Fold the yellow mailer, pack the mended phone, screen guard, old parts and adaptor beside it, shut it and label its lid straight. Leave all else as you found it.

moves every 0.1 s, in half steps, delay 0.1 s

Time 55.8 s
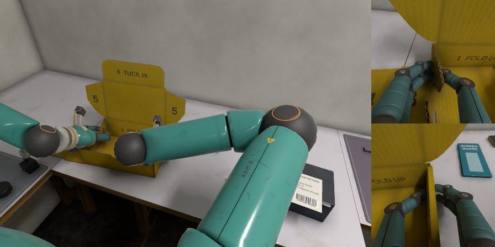C538 R486626382522566572596498473012t500480644i512509646m488511646e545566330 L435628396526557578595498470000t500511645i512493646m488496646e353563360

R500502506i500496499 Li500503499m500503499
Lt500495498
hold
Rt500509498i500491497m500495498 Lt500495498
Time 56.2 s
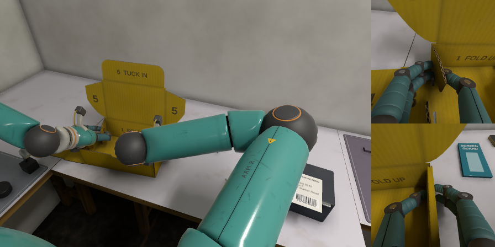C538 R486626382522566572596498473012t500480644i512509646m488511646e545566329 L435628396526557578595498469000t500512645i512493646m488497646e353563360

R500504506501500499500t500517493i500484493m500488494
Rt500522490i500480490m500484492
Ri500481490
R497504503t500519491i500479490m500485494 Lm500502499
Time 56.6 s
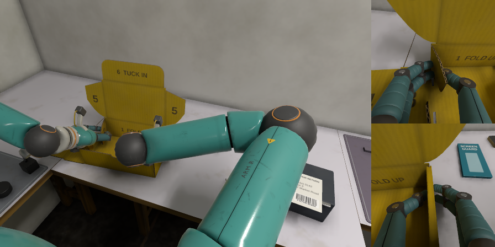C538 R487627382522565573596497473004t500486643i512506645m488507644e544567330 L435628396526557578595498469000t500512645i512493646m488497646e353563360

R497506503501500499500
R497510503504500496500m500486494 Li500503499
R496518504508498491500
R496524504508498488500
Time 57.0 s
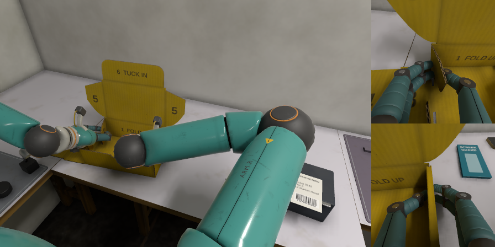C538 R487627382524562574596496472003t500486643i512506646m488507644e543568331 L435628396526557578595498470000t500512645i512493646m488497645e353563360

R497528503508498488500
R497530503
R497530503508500494500
hold
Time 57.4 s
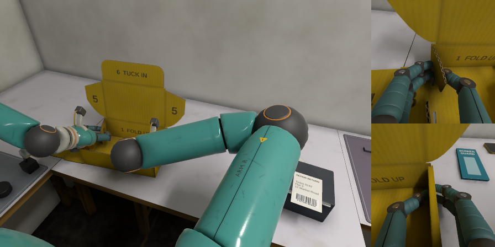C538 R486627382526561575596492473003t500486643i512507646m488507644e542568332 L435628396526557578595498470000t500512645i512493646m488497645e353563360

hold
R499522504506496500500
R500514503502494507500
R500508503499494516500
